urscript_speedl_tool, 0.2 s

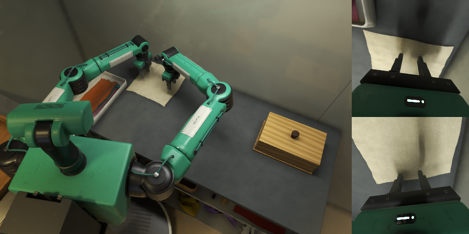R -33 1090 927, 0 100 0, 49 0 87, 42. L -184 1094 1013, 1 100 0, 49 -1 87, 41. Base. Camera 1132, -1 84 55, 100 1 0

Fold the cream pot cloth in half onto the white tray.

speedl(in_tool([0.004, -0.003, 0.002, 0.00, 0.00, 0.00]), a=5) # right
rq_move(157) # right
speedl(in_tool([0.008, 0.000, -0.003, 0.00, 0.00, 0.00]), a=5) # left
rq_move(161) # left
set_base([0.000, 0.000, 0.00])
